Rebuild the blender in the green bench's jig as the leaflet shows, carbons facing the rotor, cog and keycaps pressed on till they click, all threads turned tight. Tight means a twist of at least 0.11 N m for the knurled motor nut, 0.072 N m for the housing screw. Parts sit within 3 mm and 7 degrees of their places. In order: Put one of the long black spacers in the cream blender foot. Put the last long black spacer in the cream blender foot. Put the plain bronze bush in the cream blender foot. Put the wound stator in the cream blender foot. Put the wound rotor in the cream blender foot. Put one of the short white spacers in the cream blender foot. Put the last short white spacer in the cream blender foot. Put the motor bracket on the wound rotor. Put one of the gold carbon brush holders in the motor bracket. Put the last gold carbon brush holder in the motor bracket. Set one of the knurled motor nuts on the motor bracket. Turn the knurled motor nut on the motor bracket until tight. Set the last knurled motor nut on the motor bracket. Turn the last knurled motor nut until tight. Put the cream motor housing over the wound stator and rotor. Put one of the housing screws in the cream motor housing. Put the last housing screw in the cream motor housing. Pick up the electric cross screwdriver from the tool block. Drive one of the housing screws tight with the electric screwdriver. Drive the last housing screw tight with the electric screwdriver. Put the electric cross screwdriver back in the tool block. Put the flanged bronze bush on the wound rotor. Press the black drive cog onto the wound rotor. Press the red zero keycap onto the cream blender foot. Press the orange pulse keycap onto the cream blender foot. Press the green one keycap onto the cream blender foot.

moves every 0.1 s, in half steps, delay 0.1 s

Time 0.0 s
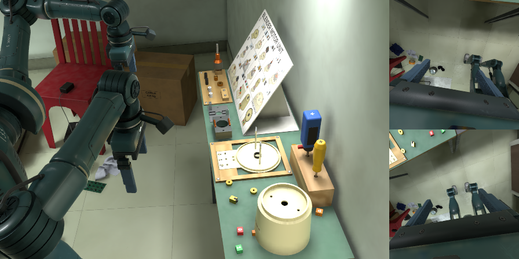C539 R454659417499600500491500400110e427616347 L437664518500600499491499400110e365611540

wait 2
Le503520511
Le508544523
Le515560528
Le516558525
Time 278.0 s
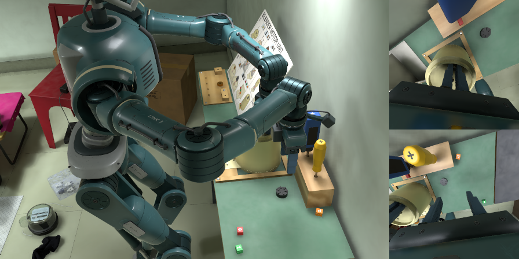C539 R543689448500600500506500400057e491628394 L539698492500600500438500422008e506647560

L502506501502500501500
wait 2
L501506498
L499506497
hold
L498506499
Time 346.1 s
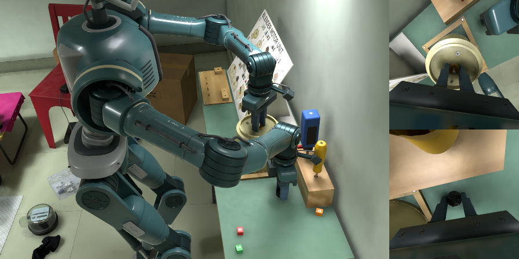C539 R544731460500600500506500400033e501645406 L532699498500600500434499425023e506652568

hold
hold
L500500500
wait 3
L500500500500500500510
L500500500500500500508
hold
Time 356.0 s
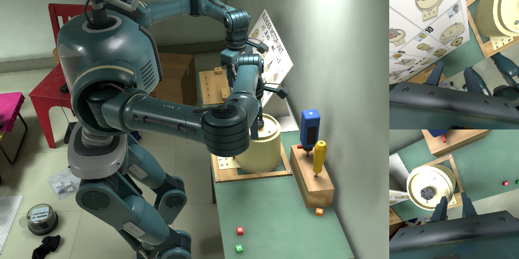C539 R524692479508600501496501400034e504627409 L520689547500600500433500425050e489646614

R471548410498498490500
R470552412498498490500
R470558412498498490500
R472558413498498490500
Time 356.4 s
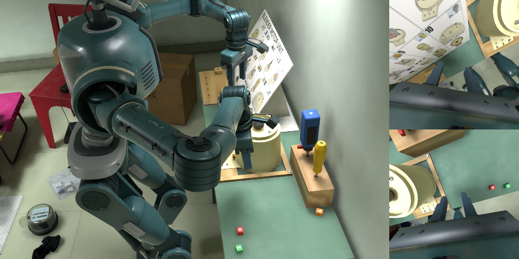C539 R518702460515599500497501400034e489632392 L519689547500600500433500425050e489646614

R471558410498500490500
R472554413498500490500
R471554414498498490500
R472550420498498490500
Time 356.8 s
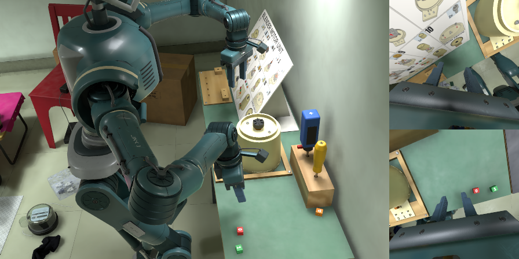C539 R513714442523597500498500400034e469638379 L520689547500600500433500425050e489646614

R477542433499498493500
R482532448499500493500
R489522465
R493516476499500497500
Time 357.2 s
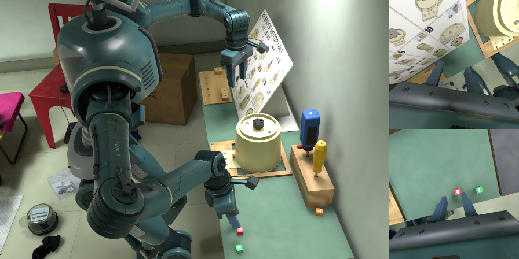C539 R508722429528596500499500400034e452640374 L519689547500600500433500425050e489646614

R496510486
R498506492
hold
R501500498
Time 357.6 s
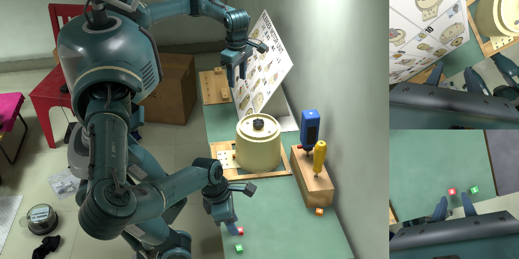C539 R508724426529596500499500400034e448640374 L520689547500600500433500425050e489646614

hold
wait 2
R505510503e519490503
R513520505
R513524505
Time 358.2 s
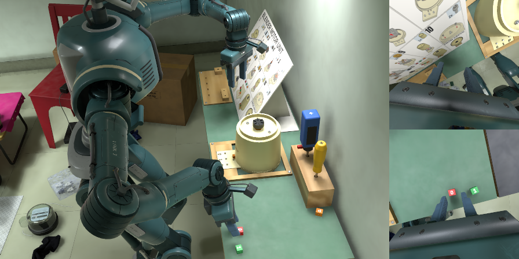C539 R509726427529596500499500400034e452638374 L520689547500600500433500425050e489645614

R507524504
R502516501
R500512500
hold
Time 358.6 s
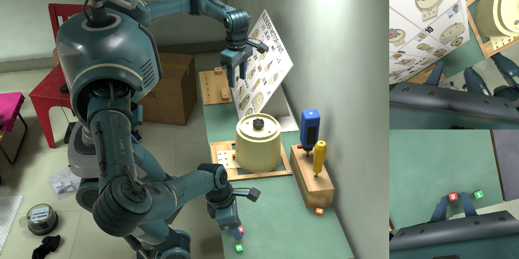C539 R510729427529596500499500400034e455639375 L520689547500600500433500425050e489645614

hold
hold
R500498500501500498466
hold
R500500500
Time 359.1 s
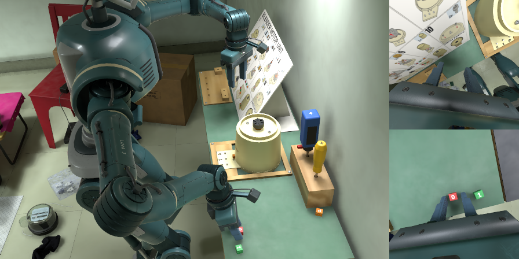C539 R510730427529596500499500400030e455639375 L520689547500600500433500425050e489645614

hold
hold
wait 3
R499490506
R499478515
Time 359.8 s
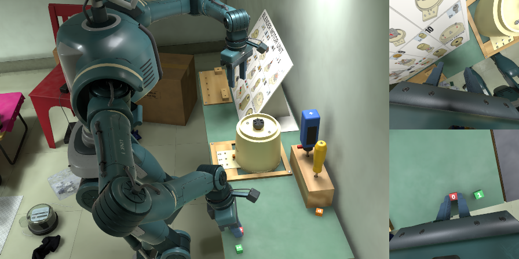C539 R510730427530596500499500400017e455639375 L520689547500600500433500425050e489645614

R498472538498498499500
R497474562
R495480586500498500500
R493486603
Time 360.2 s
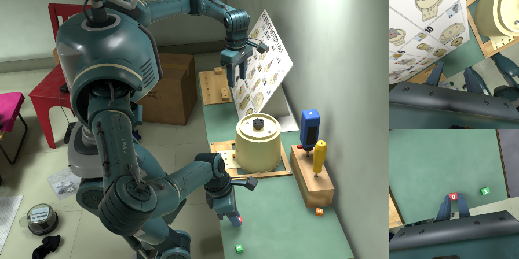C539 R509725435530595500500500400017e459640376 L519689547500600500433500425050e489645614

R493490612500496500500e619514554
R494490614e621518566
R494488610500496500500e613520582
R490490612
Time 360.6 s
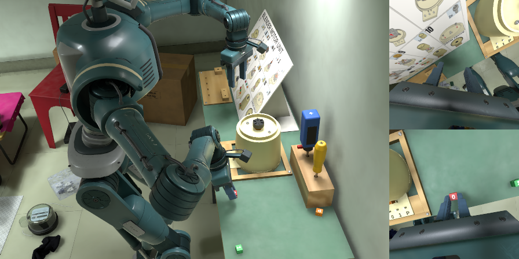C539 R507722460530595500502500400017e488645391 L520689547500600500433500425050e489646614

R493490612500496500500
R492490613
R493490612
R491492606502498501500
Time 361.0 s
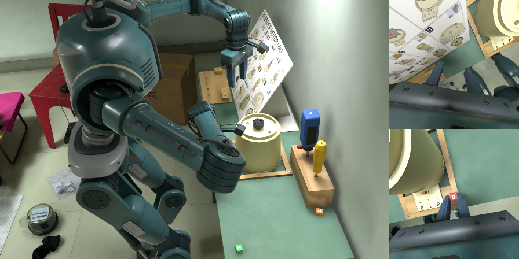C539 R506720480529596501504499400017e502649407 L520689547500600500433500425050e489645614

R493500589503496499500
R495508570
R498512546500498500500
R497510530
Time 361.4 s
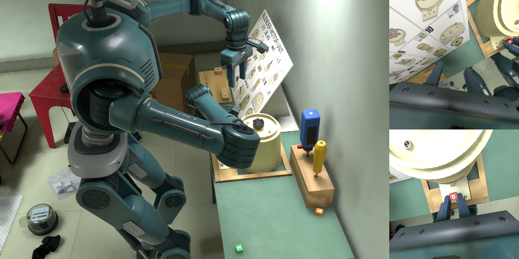C539 R504720500529596502506500400017e511654430 L520689547500600500433500425050e489645614

R498508517
R499504511
hold
hold
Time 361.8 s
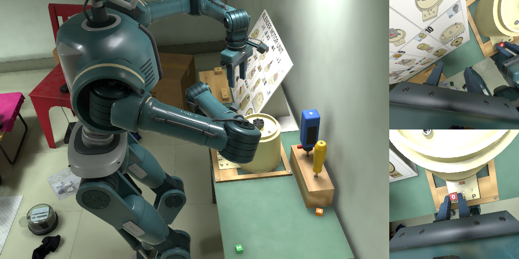C539 R504721503529596502506500400017e512655432 L520689547500600500433500425050e489645614

hold
hold
R500502500
hold
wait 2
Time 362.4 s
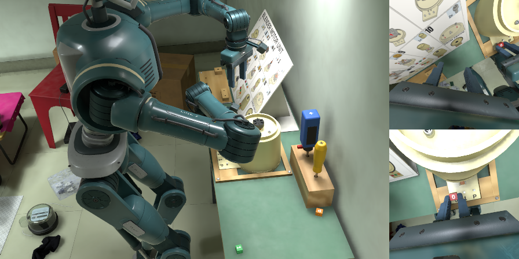C539 R504722504529596502506500400017e512655432 L520689547500600500433500425050e489645614

R500502500
R501506498
R501510498
R501510498
R501510498
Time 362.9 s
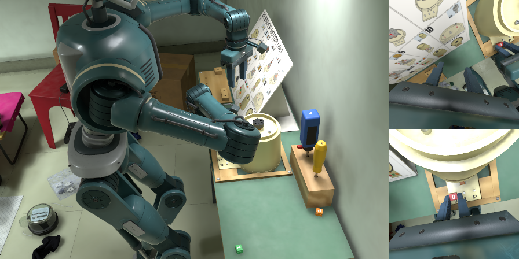C539 R504723503529596502506500400017e511656432 L520689547500600500433500425050e489645614

R501510498
R500510500
R500508500
R500506500
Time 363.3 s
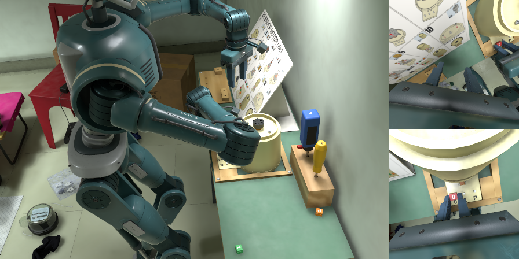C539 R504725503529596502506500400017e511657432 L520689547500600500433500425050e489645614

R500504500
R500504500
R500504500
R500506500
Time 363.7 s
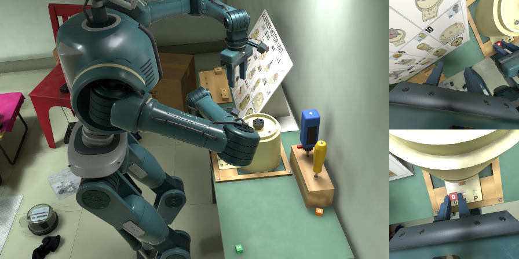C539 R504726503529596502506500400017e511657432 L520689547500600500433500425050e489645614

R500506500
R500506500
R500506500
R500508500
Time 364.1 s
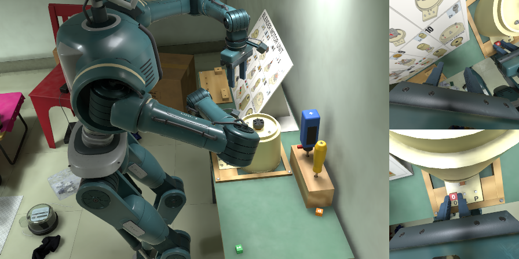C539 R504727503529596502506500400017e511658432 L519689547500600500433500425050e489645614

R500500500
hold
hold
hold
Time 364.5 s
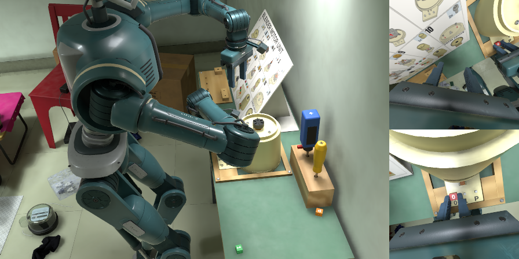C539 R504727503529596502506500400017e511658432 L520689547500600500433500425050e489646614

hold
hold
R500502500500500500500
R500504500
R500508500
R500510500
R500512500
R500514500
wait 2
R500510500
R500506500
R500502500
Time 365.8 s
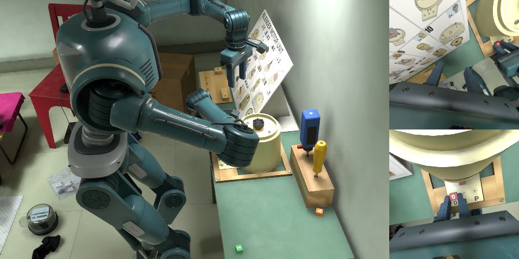C539 R504727503529596502506500400017e511658432 L519689547500600500433500425050e489646614

R500498500
hold
R500496500
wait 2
R500498500
R500500500
R500502500
R500504500
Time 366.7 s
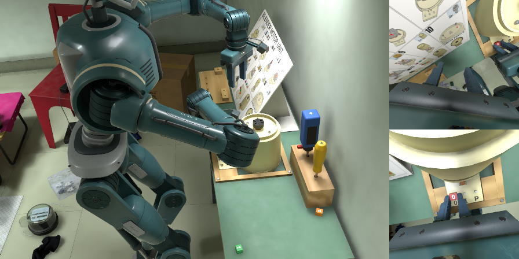C539 R504727503529596502506501400017e511658432 L520689547500600500433500425050e489645614

hold
R500500500
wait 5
R500506500
R500510500
R500516500
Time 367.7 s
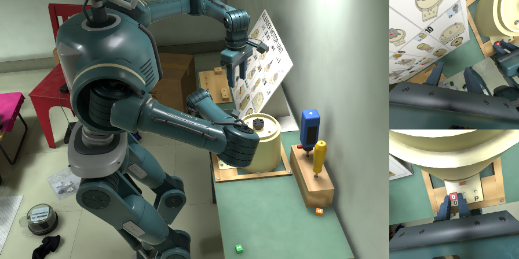C539 R504727503529596502506501400017e511658432 L519689547500600500433500425050e489645614

R500520500
R501524498
R501526498
hold
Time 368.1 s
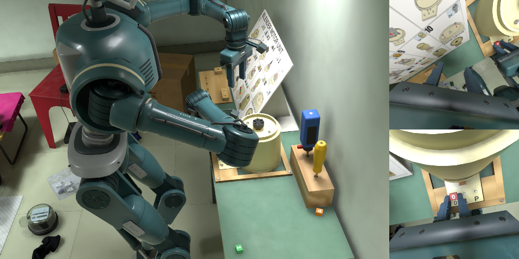C539 R504727503530595502506501400017e511658432 L519689547500600500433500425050e489645614

hold
R500518500
R500510500
R500504500
R500498500
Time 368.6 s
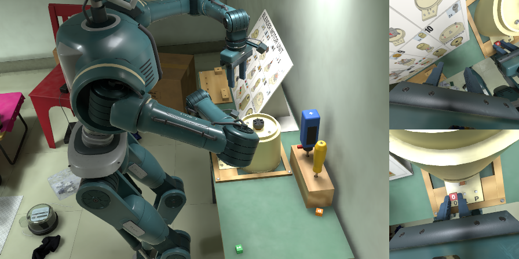C539 R504727503530595502506500400017e511658432 L519689547500600500433500425050e489646614

hold
hold
hold
R500500500
hold
